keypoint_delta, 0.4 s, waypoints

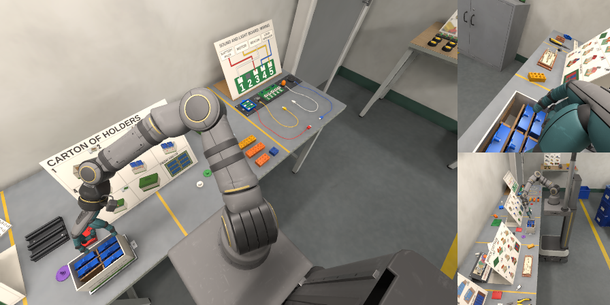R -362 600 116, 24 91 -33, -80 -1 -60, 43, tips 13 1 104, 12 77 105, 5 36 62. Base. Head -40 55. Camera 1552, 0 82 58, 100 0 0

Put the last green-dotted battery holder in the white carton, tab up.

R493402624479502467459502507t500500500i500500500m500500499
